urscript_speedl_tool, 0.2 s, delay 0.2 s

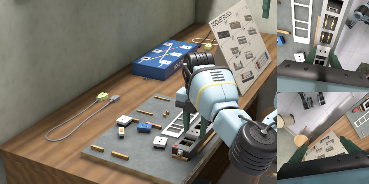R 475 408 1512, 0 100 0, -85 0 -52, 110. L 162 666 1158, -1 100 1, 86 1 -51, 41. Base. Camera 733, 0 42 91, 100 0 0

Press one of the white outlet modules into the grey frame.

speedl(in_tool([0.000, 0.000, 0.000, 0.00, 0.00, 0.00]), a=5) # right
rq_move(0) # right
speedl(in_tool([-0.001, 0.001, -0.021, 0.00, 0.00, 0.00]), a=5) # left
rq_move(137) # left
set_base([0.000, 0.000, 0.00])
